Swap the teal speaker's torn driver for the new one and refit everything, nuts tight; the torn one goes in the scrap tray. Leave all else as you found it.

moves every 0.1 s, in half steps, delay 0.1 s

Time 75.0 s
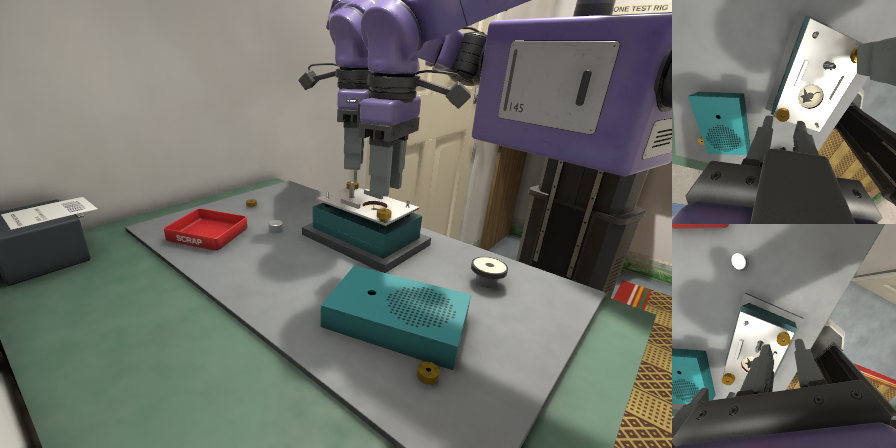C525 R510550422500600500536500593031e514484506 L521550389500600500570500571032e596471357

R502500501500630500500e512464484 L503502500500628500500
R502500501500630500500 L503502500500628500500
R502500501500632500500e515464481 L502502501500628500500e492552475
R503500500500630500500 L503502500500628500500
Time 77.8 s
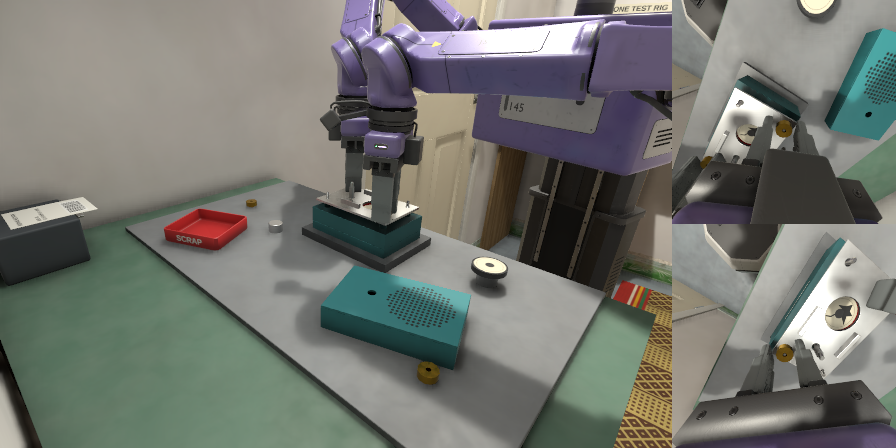C525 R510561422500600500500500400031e527462493 L521561389500600499464499407032e594502346

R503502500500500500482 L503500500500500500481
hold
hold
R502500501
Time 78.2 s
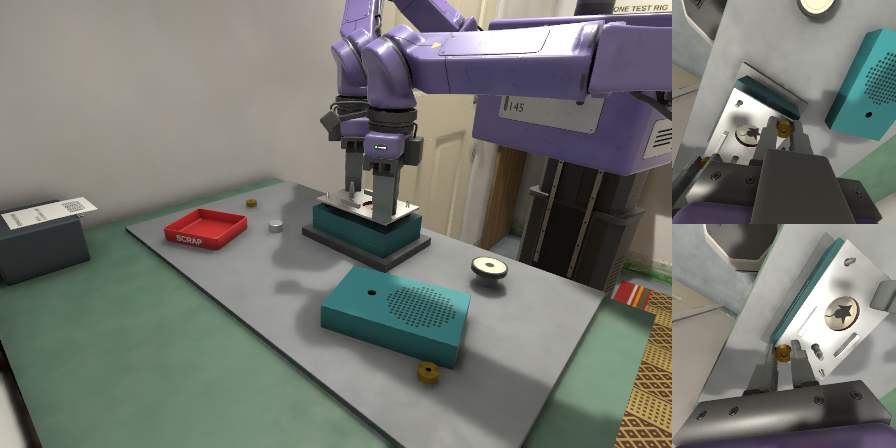C525 R510561422500600500500500400021e527462493 L521561389500600499464499407022e594502346

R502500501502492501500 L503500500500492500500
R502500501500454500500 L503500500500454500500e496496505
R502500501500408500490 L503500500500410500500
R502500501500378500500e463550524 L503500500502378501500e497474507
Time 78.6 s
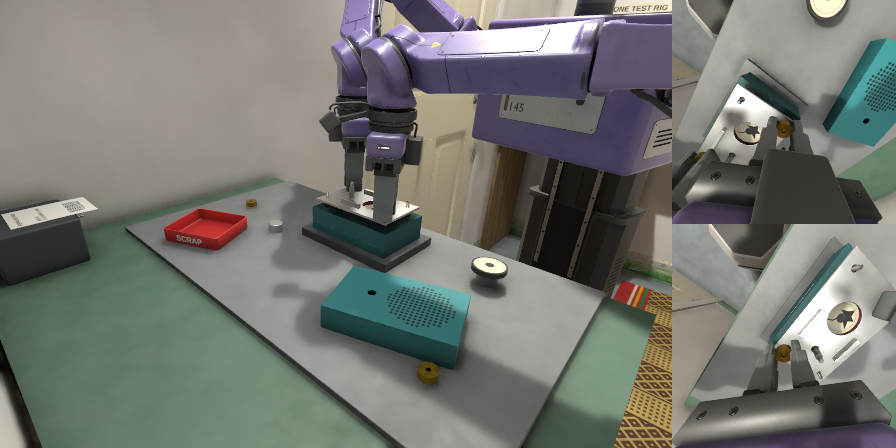C525 R510561422500600500515500401021e526462494 L521561389500600499479499402022e594501346

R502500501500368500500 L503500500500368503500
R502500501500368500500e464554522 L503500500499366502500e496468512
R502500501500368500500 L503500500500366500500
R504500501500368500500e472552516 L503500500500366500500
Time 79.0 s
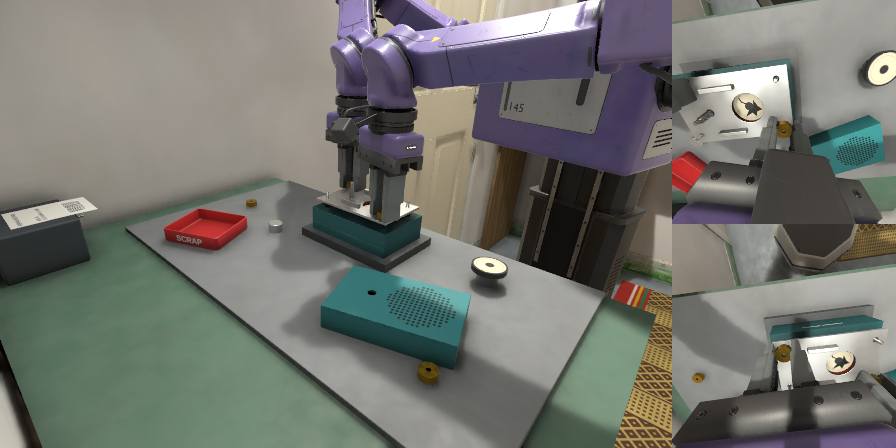C525 R510561422500600500583500444021e520470499 L521561389500600500557500418022e594495347

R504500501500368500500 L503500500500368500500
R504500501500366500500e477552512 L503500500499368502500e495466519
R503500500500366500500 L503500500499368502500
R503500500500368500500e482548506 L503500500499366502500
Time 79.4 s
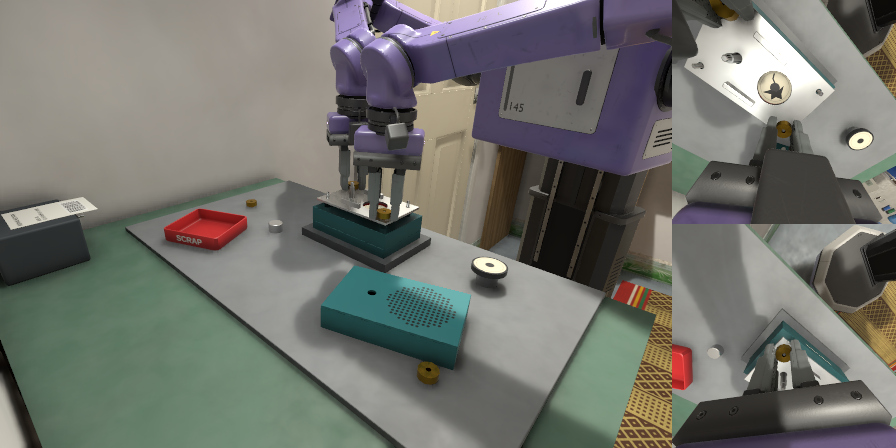C525 R510561422500600500597500524021e516478502 L521561389500600500599500488021e594487350

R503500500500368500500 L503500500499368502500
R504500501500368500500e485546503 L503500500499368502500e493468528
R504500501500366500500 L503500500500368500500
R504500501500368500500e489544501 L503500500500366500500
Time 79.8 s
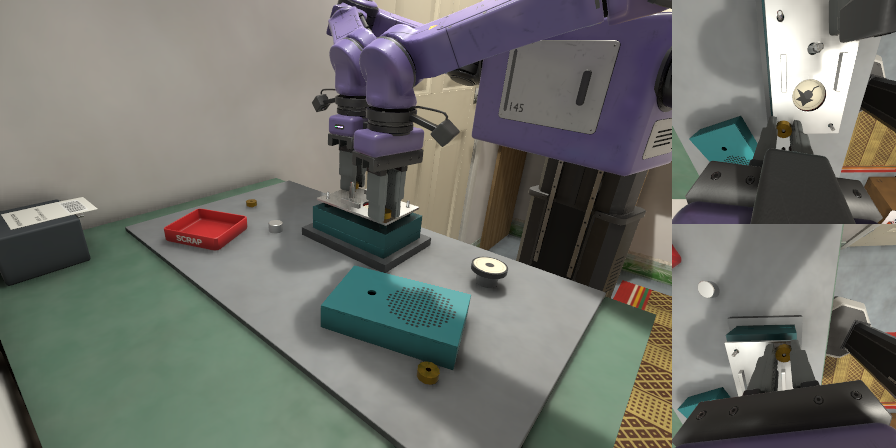C525 R510561422500600500547500588021e513486505 L521561389500600500576500565021e594479354

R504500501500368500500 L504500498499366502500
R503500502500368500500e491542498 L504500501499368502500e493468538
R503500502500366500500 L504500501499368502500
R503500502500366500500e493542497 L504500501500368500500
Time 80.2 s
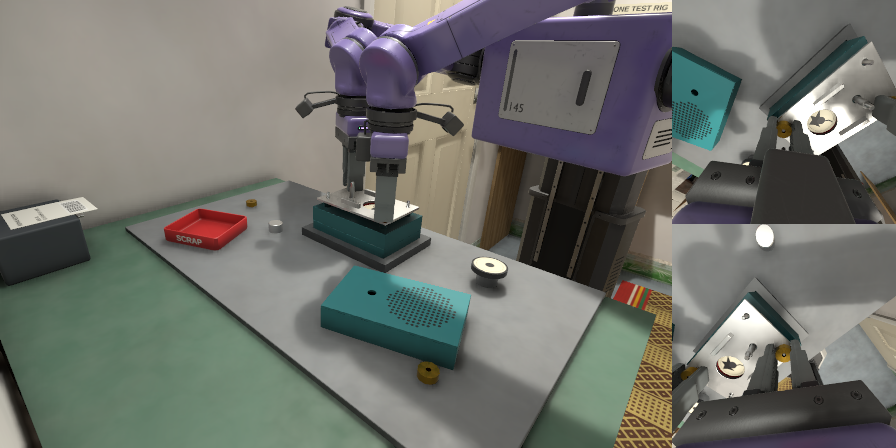C525 R510561422500600500467500594021e512493506 L521561389500600500502500600021e594472361

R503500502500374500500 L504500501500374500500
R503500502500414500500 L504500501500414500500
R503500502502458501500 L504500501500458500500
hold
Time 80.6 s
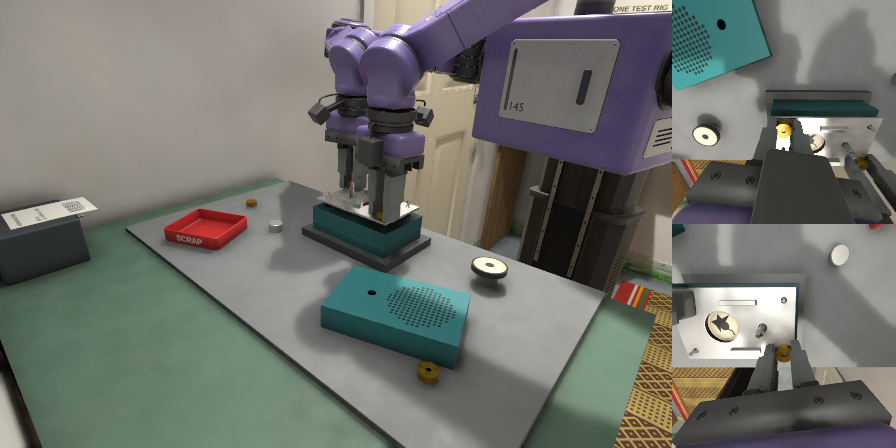C525 R510561422500600500414500551021e511499507 L521561389500600500438500578021e593465369

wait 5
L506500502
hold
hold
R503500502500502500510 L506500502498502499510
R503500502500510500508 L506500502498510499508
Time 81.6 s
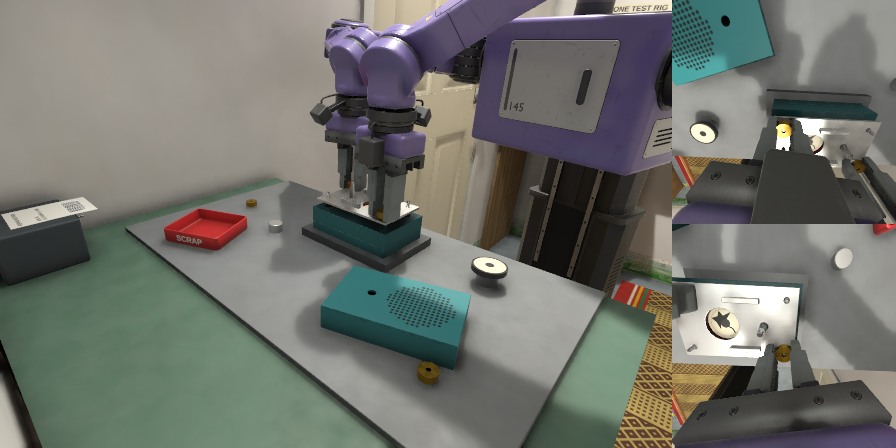C525 R510561422500600500414500550031e511498507 L521561389500600500437500578030e593465369

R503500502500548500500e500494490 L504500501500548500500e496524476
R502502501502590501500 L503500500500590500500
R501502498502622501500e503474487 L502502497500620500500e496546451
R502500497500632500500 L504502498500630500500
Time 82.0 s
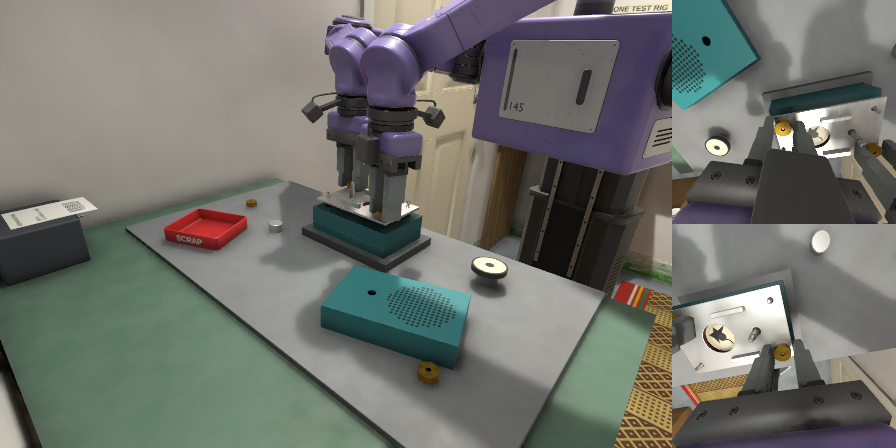C525 R510561423500600500437500577029e511497507 L521561390500600500469500595029e593467366

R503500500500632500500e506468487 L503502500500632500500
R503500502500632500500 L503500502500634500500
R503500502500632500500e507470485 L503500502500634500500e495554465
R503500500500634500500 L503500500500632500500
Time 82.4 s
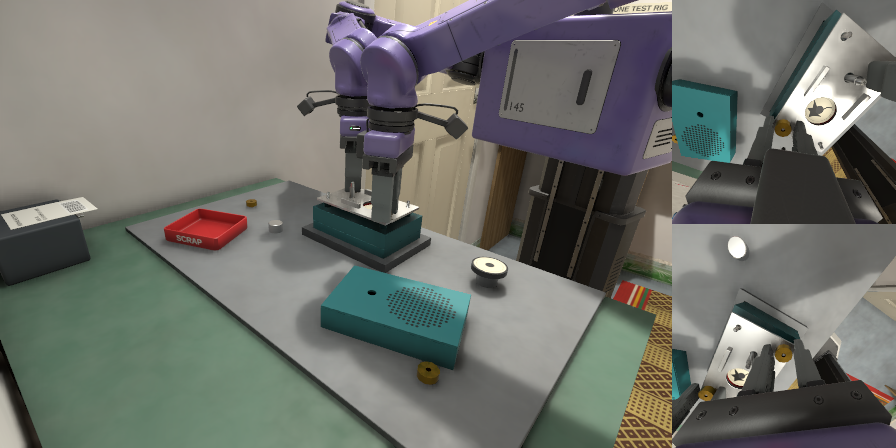C525 R510561422500600500515500599029e512490506 L521561389500600500549500587029e594474358

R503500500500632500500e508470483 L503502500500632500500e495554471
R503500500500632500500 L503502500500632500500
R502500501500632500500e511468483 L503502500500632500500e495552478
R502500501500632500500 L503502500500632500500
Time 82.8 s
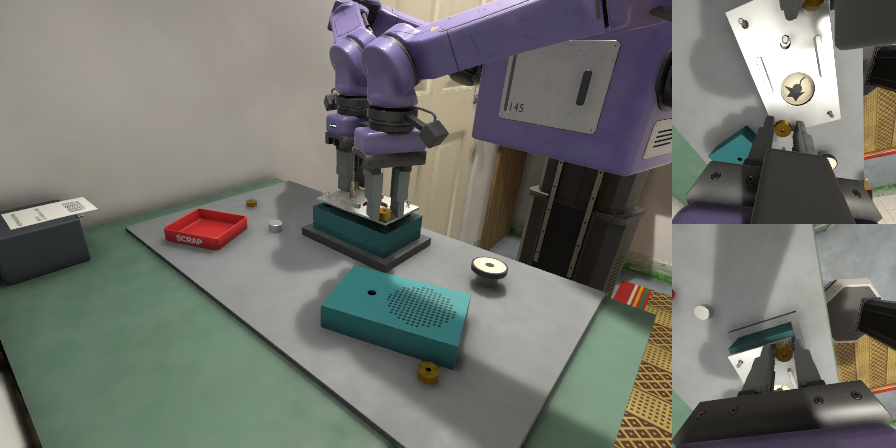C525 R510561422500600500583500555029e514483504 L521561389500600500598500522029e594482352

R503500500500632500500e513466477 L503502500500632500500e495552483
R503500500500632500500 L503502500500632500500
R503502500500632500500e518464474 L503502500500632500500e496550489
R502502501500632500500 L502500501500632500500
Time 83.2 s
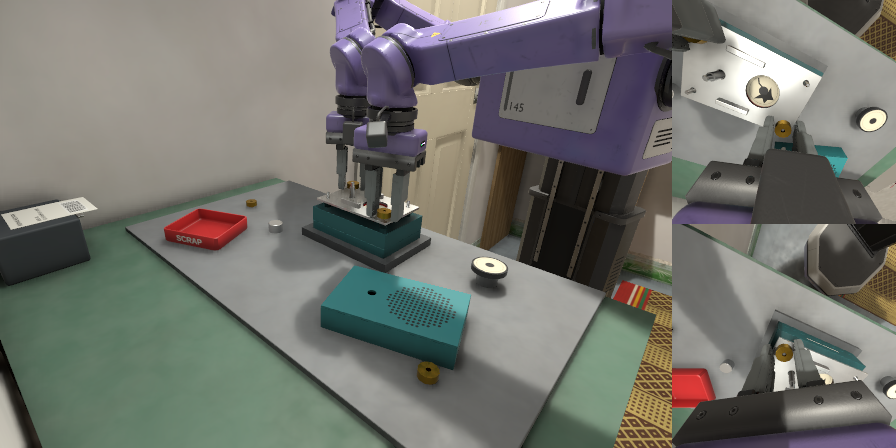C525 R510561422500600500597500476029e517476502 L521561389500600500582500442029e594490348

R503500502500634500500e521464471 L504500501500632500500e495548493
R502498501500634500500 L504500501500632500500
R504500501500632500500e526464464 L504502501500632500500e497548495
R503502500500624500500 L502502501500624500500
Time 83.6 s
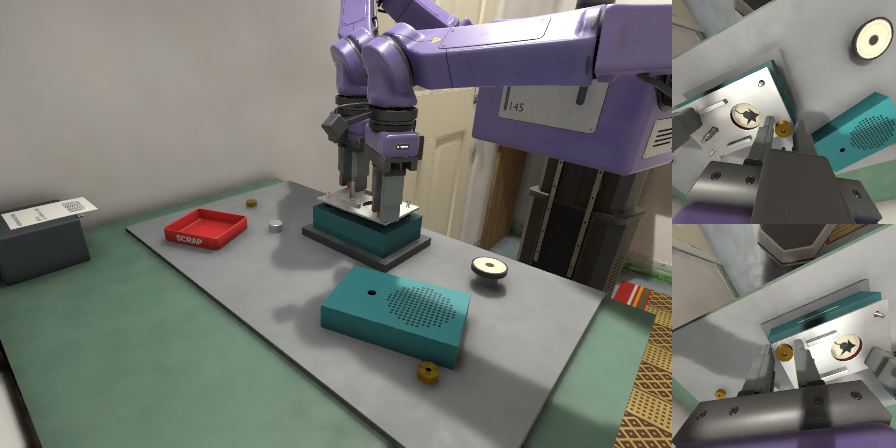C525 R510561422500600500546500411029e522467498 L521560389500600500512500401029e594497347

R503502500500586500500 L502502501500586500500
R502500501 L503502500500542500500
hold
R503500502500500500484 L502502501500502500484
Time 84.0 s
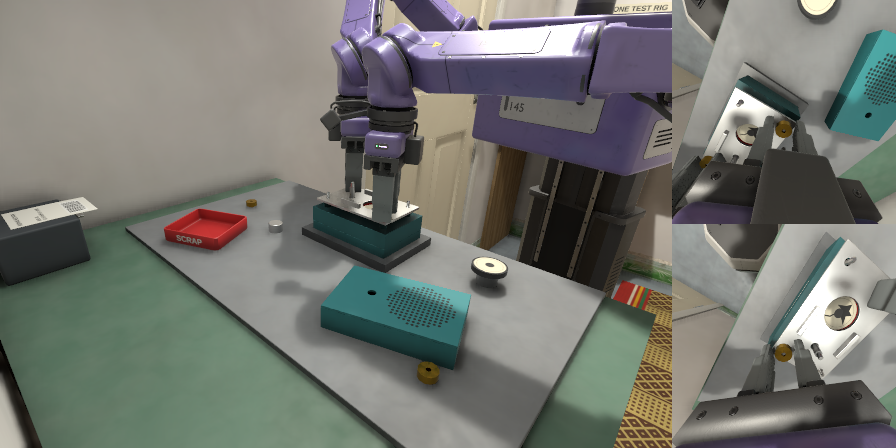C525 R510561422500600500500500400029e527461493 L521561389500600500464500407029e594502346

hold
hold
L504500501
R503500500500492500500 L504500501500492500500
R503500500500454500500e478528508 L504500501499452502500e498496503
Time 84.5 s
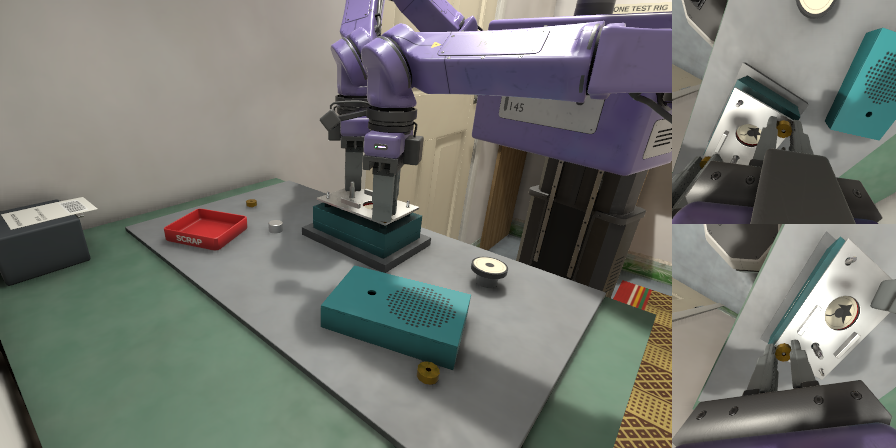C525 R510561422500600500500500400021e527461493 L521561389500600500464500407022e594502346

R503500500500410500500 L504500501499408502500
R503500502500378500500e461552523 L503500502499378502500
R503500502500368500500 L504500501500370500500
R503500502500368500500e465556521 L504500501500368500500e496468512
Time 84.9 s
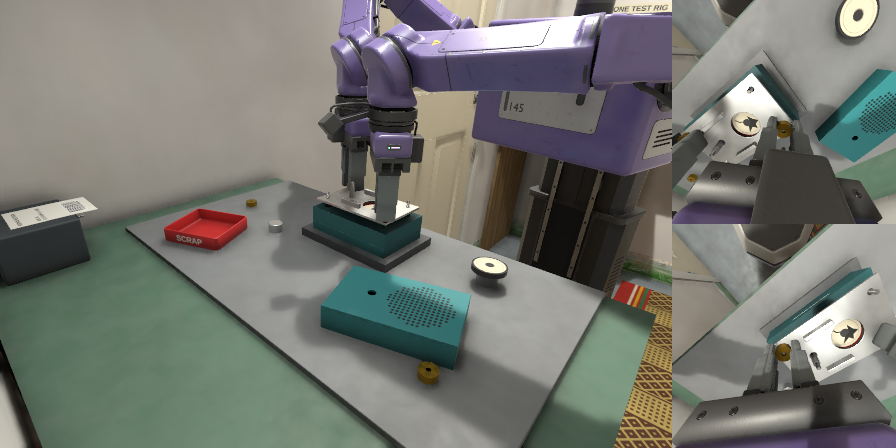C525 R510561422500600500544500410021e523466497 L521561389500600500509500400022e594499346

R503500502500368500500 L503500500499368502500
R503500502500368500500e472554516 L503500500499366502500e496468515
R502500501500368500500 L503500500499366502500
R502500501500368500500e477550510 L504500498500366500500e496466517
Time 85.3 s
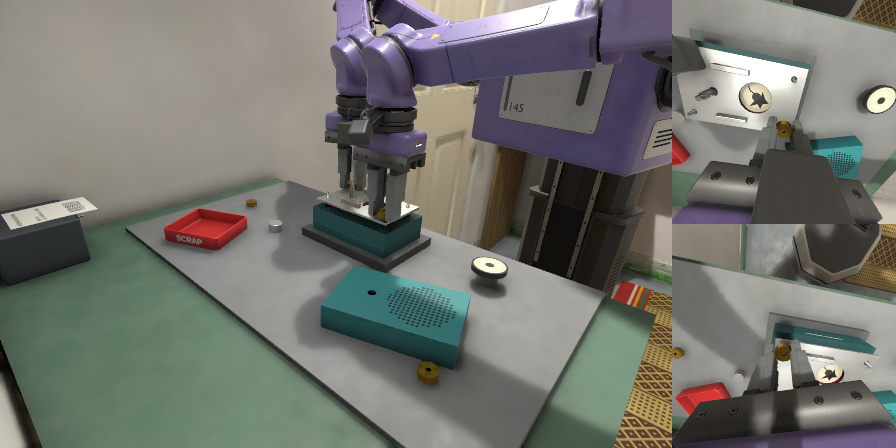C525 R510561422500600500598500482021e517477502 L521561389500600500586500449022e594489349

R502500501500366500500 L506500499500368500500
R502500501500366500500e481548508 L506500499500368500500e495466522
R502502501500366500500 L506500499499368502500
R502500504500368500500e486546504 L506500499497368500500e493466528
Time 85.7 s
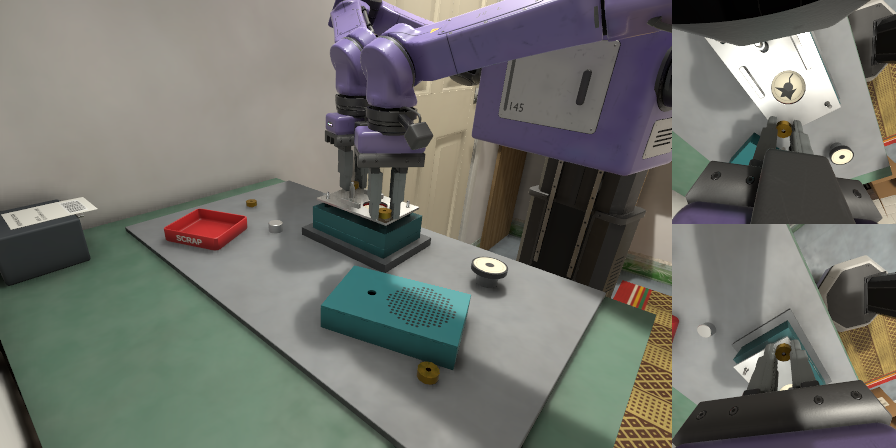C525 R510561422500600500579500561021e514484504 L521561389500600500596500529021e594482352

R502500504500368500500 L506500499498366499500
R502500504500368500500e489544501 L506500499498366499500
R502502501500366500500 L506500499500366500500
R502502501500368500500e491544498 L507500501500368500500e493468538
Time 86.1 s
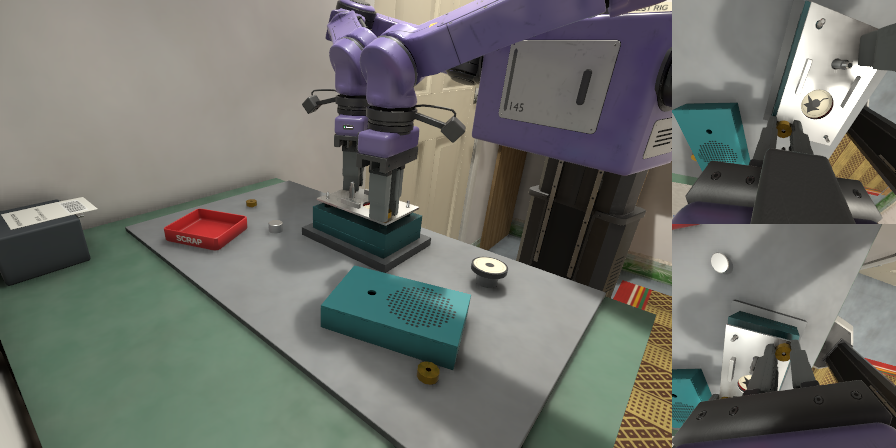C525 R510561422500600500518500598021e512489506 L521561389500600500551500586021e594476357

R502500501500368500500 L507500501500368500500
R502502501500368500500e494542498 L506500502498368499500e492474545
R502502501500374500500 L506500502498376499490
R502502501500414500500 L506500502500414500500
